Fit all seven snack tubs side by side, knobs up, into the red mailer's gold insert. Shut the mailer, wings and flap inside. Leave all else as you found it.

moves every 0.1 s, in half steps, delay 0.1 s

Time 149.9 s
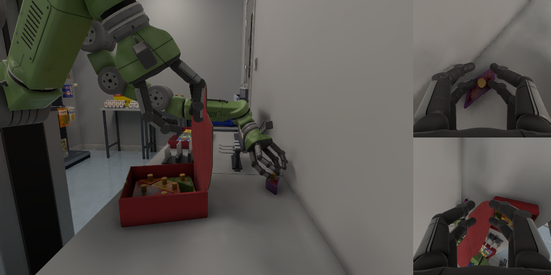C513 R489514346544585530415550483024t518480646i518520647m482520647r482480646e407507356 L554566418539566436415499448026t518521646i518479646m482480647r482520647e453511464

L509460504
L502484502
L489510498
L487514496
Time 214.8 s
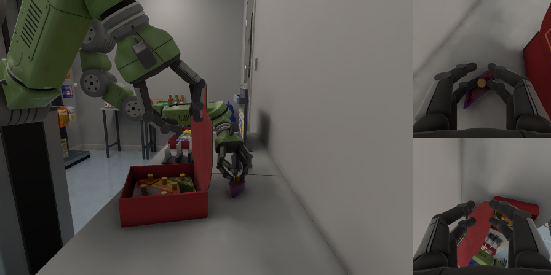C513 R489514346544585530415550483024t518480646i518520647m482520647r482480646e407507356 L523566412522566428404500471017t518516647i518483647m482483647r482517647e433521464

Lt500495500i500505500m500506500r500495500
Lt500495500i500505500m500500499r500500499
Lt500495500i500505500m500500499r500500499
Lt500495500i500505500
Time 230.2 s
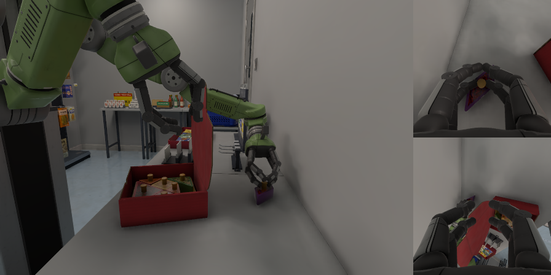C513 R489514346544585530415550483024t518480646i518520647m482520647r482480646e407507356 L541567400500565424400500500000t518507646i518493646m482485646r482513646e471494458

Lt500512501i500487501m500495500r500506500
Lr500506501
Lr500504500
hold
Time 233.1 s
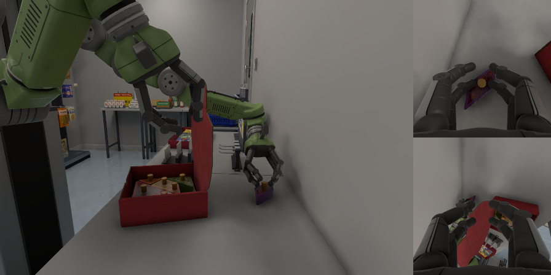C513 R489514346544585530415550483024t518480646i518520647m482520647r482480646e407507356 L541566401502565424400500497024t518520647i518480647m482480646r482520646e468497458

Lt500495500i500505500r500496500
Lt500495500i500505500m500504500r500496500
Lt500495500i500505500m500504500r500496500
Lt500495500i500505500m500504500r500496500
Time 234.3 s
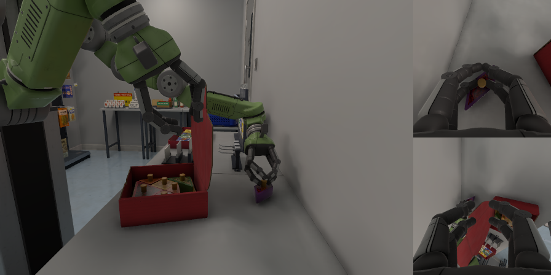C513 R490514346544585530415550483024t518480646i518520647m482520647r482480646e407507356 L541565401502566424400500497000t518506646i518493646m482485646r482514646e467499458

L458472547500496500500m500506498
L440484547500488500500i500504498
L432496536500478500500i500504499
L435510521498474500500t500498499
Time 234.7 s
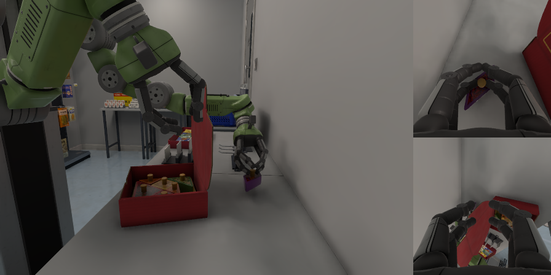C513 R489514346544585530415550483024t518480646i518520647m482520647r482480646e407507356 L532560410508566425400501490000t518506646i518493646m482485647r482514647e454509463

L447520511498474500500
L466528505498482500500
L486526501500490500500
L498516500500496500500
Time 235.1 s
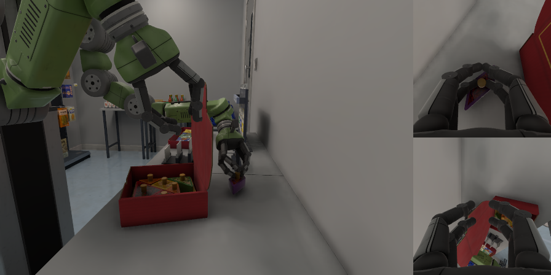C513 R489514346544585530415550483024t518480646i518520647m482520647r482480646e407507356 L523564412520566427403501474000t518506646i518493646m482485647r482514647e435519465

L498506500
hold
hold
hold
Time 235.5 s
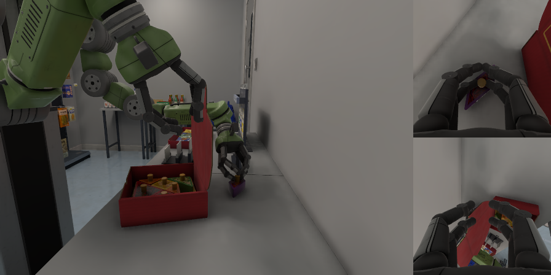C513 R490514346544585530415550483024t518480646i518520647m482520647r482480646e407507356 L523566412520566427404500473000t518506646i518493646m482485647r482514647e434520465

hold
hold
hold
hold
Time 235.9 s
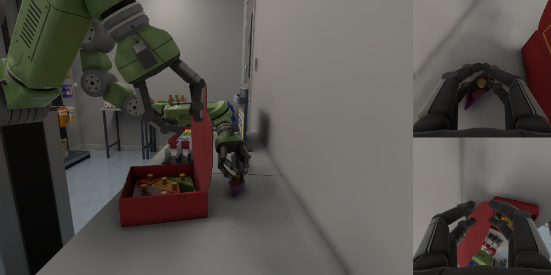C513 R489514346544585530415550483024t518480646i518520647m482520647r482480646e407507356 L523566412520566427404500473000t518506646i518493646m482485647r482514647e434520465

hold
Lt500498499i500503498
Lt500502500i500499499m500503499r500497499
Lt500509500i500492500m500498499r500502499
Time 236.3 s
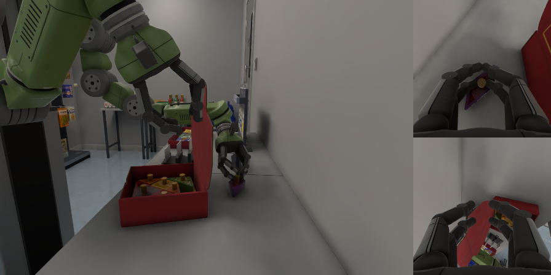C513 R489514346544585530415550483024t518480646i518520647m482520647r482480646e407507356 L523566412520566427404500473000t518506646i518493646m482485647r482514647e434520465

Lt500513501i500487501m500495500r500506500
Lt500512500i500488501m500495500r500506500
Lt500506500m500496500r500506500
Lt500502500m500498500r500502500
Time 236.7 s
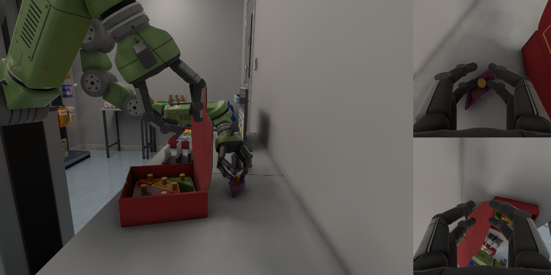C513 R489514346544585530415550483024t518480646i518520647m482520647r482480646e407507356 L523566412520566427404500473022t518519646i518482647m482481647r482519647e434520465

hold
L498498500
L498486500
L498472502
L494460509
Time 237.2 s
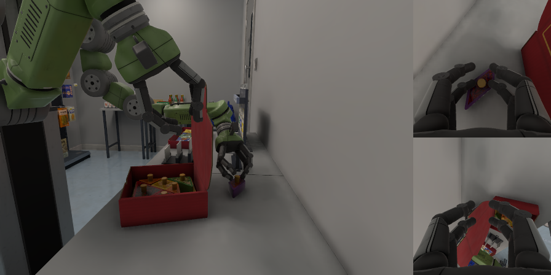C513 R489514346544585530415550483024t518480646i518520647m482520647r482480646e407507356 L523565412520566427404500473024t518520647i518480647m482480646r482520646e434520465

L489458515
L493466507498496500500
L503480495498494500500
L506502491
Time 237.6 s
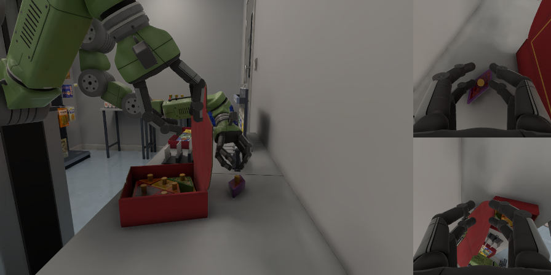C513 R489514346544585530415550483024t518480646i518520647m482520647r482480646e407507356 L522557414521565427404501472024t518520647i518480647m482480646r482520646e432518465

L504514491
L499514496
L498506500
hold
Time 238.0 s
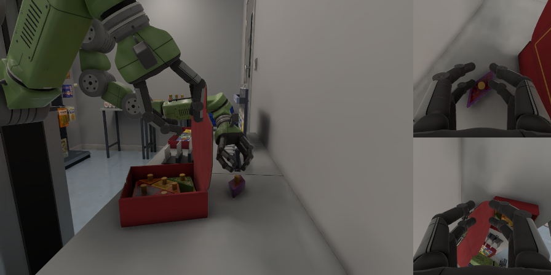C513 R490514346544585530415550483024t518480646i518520647m482520647r482480646e407507356 L523559412522565428404500471024t518520647i518480647m482480646r482520646e433519465

L498498500
L498500500
L498512500
L500526500
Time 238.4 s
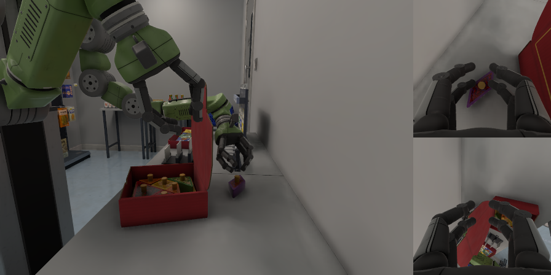C513 R489514346544585530415550483024t518480646i518520647m482520647r482480646e407507356 L523559412522565428404500471024t518520647i518480647m482480646r482520646e433519465

L498532500
L498528500
L498518500
L498506500
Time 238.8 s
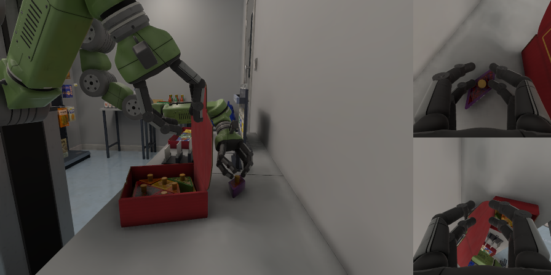C513 R489514346544585530415550483024t518480646i518520647m482520647r482480646e407507356 L524565412522565427404500471024t518520647i518480647m482480646r482520646e433520465

hold
hold
Lt500497500i500503500m500502500r500498500
Lt500495500i500505500m500505500r500496500
Lt500495500i500505500r500496500
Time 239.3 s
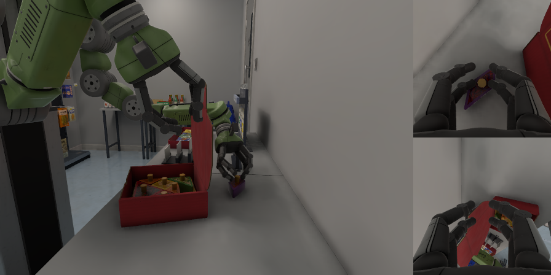C513 R489514346544585530415550483024t518480646i518520647m482520647r482480646e407507356 L524566412522565428404500471022t518519647i518481647m482481646r482519646e433520465

Lt500495500i500505500m500505500r500496500
Lt500495500i500505500m500505500r500496500
Lt500495500i500505500m500505500r500495500
Lt500495500i500505500m500499500r500501500
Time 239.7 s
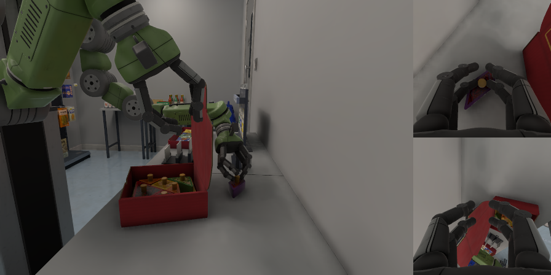C513 R489514346544585530415550483024t518480646i518520647m482520647r482480646e407507356 L524566412522565428404500471010t518512647i518487647m482485647r482516647e433520465

Lt500495500i500505500m500499500r500501500
Lt500495500i500505500
Lt500496500i500505500
Lt500498499i500504498m500506498r500495498
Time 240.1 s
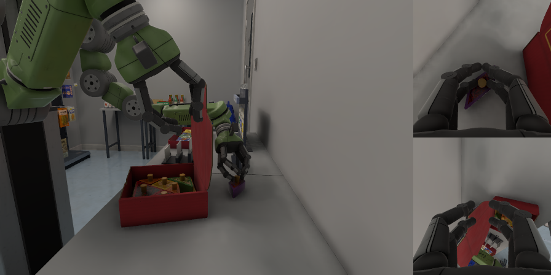C513 R489514346544585530415550483024t518480646i518520647m482520647r482480646e407507356 L524566412522565428404500471000t518506647i518492647m482484647r482517647e433520465

Lt500494497i500509496m500511496r500489496
L498496500t500496498i500506497m500508498r500492498
L502484500500502500500i500505498
L510472498500506500500t500497499
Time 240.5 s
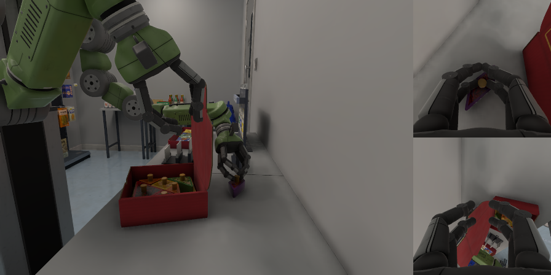C513 R489514346544585530415550483024t518480646i518520647m482520647r482480646e407507356 L524566412522565428404500471000t518506646i518493646m482486647r482515647e433520465

L528470496500516500500
L545476493500524500500
L556484485500530500500
L556494474500530500500
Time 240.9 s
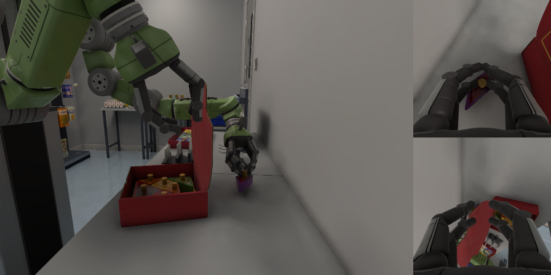C513 R489514346544585530415550483024t518480646i518520647m482520647r482480646e407507356 L530561410512565425401500484000t518506647i518493646m482486647r482515647e443515464

L549502462500522500500
L542510453502512498500i500504498
L527516462502506498500
L513522481
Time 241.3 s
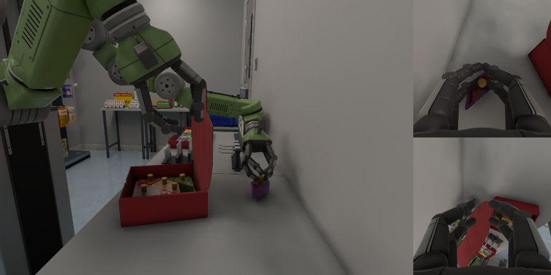C513 R490514346544585530415550483024t518480646i518520647m482520647r482480646e407507356 L540563402501565424400499498000t518506647i518493646m482486647r482515647e464500460

L503514495t500498499
hold
hold
Lt500498498
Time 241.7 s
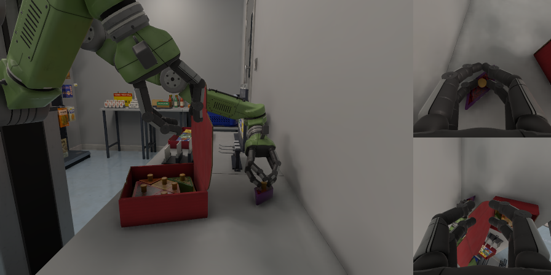C513 R489514346544585530415550483024t518480646i518520647m482520647r482480646e407507356 L541566400501565424400500499000t518506647i518493646m482486647r482515647e470495458

L496498501
hold
Lt500499499i500503499m500506498r500494498
Lt500504501i500496500m500501499r500498499
Lt500512501i500489501m500496500r500503500
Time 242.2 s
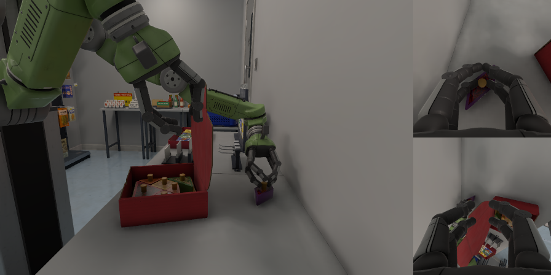C513 R489514346544585530415550483024t518480646i518520647m482520647r482480646e407507356 L542566400501565424400500498000t518506646i518493646m482486647r482515647e470495458

Lt500513501i500486501m500494500r500505500
Lt500510500m500494500r500505500
Li500494500
Lt500501500i500498500m500498500r500501500
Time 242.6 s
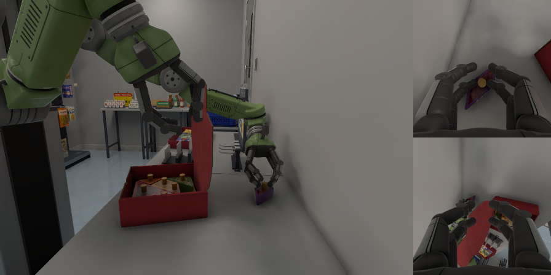C513 R489514346544585530415550483024t518480646i518520647m482520647r482480646e407507356 L542566400501565424400500498022t518519647i518482647m482481647r482519647e470495458

hold
L496488501e496512501
L496470501
L499454504506500499500
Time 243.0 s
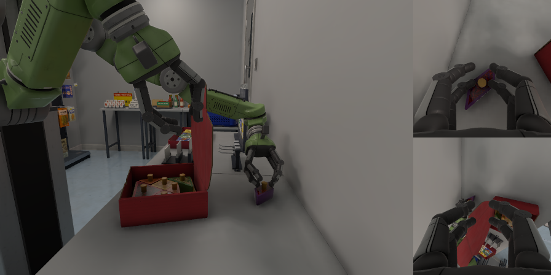C513 R489514346544585530415550483024t518480646i518520647m482520647r482480646e407507356 L542566400501565424400500498025t518520647i518480647m482479647r482520647e470496458

L508448511515498501500
L509456506523498502500
L494478491527500501500
L482502483524500499500
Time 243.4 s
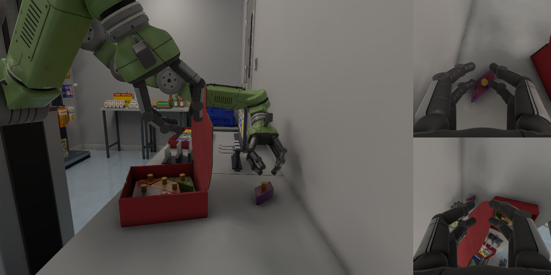C513 R489514346544585530415550483024t518480646i518520647m482520647r482480646e407507356 L544557402502572431400500497025t518520647i518480647m482479647r482520647e468495457

L484516489520498500500
L491516496514498499500
L496508499
hold
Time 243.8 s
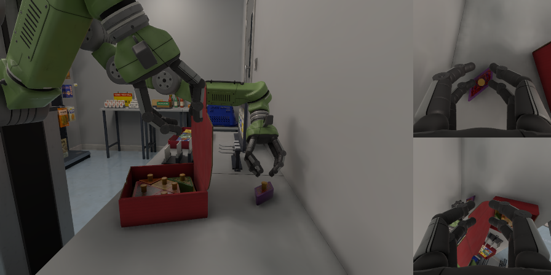C513 R489514346544585530415550483024t518480646i518520647m482520647r482480646e407507356 L541559400502581442400500497025t518520647i518480647m482479647r482520647e465496453

hold
hold
L498514500
L500528498
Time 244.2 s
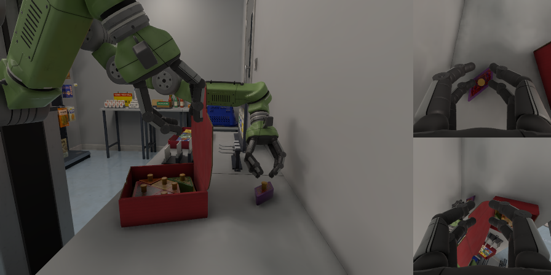C513 R489514346544585530415550483024t518480646i518520647m482520647r482480646e407507356 L541560400502582443400500496025t518520647i518480647m482479647r482520647e465496452

L500534498
L498528500
L496518503
L496504503500500500500
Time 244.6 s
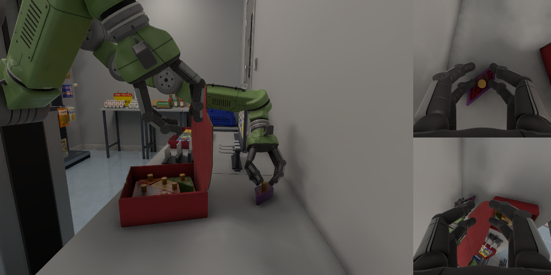C513 R489514346544585530415550483024t518480646i518520647m482520647r482480646e407507356 L542566399502582443400500497025t518520647i518480647m482479647r482520647e467496452

hold
hold
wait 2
Lt500495500i500506500m500506500r500494500
hold
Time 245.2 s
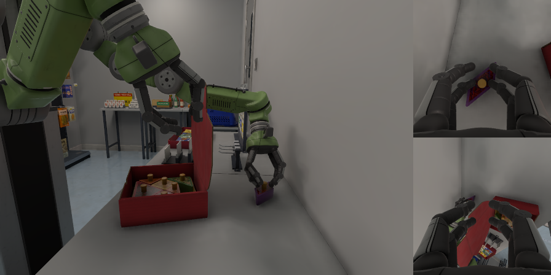C513 R489514346544585530415550483024t518480646i518520647m482520647r482480646e407507356 L542567399502582443400500497025t518520647i518480647m482479647r482520647e467495452

Lt500495500i500506500m500506500r500494500
Lt500495500i500506500m500506500r500494500
Lt500495500i500506500m500506500r500494500
Lt500495500i500506500m500501499r500499499
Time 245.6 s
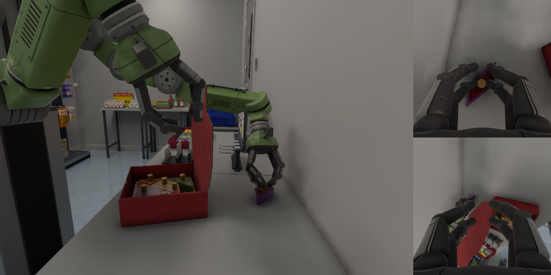C513 R489514346544585530415550483024t518480646i518520647m482520647r482480646e407507356 L542567399502582443400500497012t518514647i518486647m482485647r482515647e467495452

Lt500495500i500506500
Lt500495500i500506500
Lt500495499
Lt500498498i500505497m500507498r500494498
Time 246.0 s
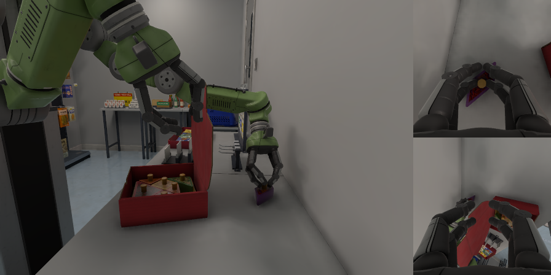C513 R489514346544585530415550483024t518480646i518520647m482520647r482480646e407507356 L542567399502582443400500497000t518508647i518493647m482485647r482515647e467495452

L498488502t500496497i500508495m500511496r500490496
L499472504t500498499i500504497m500507498r500493498
L505462515500494500500t500498499
L514464530500484500500
